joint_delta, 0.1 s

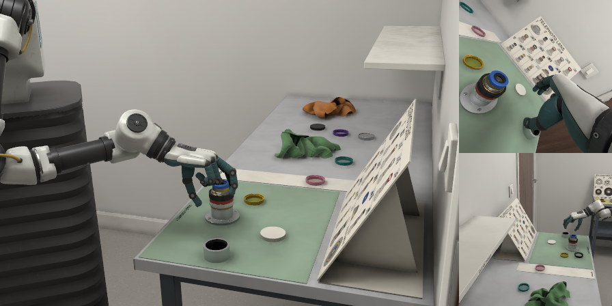R joints -20 35 117 -11 -50 44, 406 -412 105, 28 -23 -93, 91 -25 34, 64, tips 15 8 125, 24 87 126, 6 86 125, -10 40 66, -21 39 59. Torso joints 404. Base. Camera 159 -1483 604, 24 91 -34, 96 -27 -3

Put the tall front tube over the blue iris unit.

R420555423276630743501t500500500i500501499m500500500r500500499l499500500 B500500500
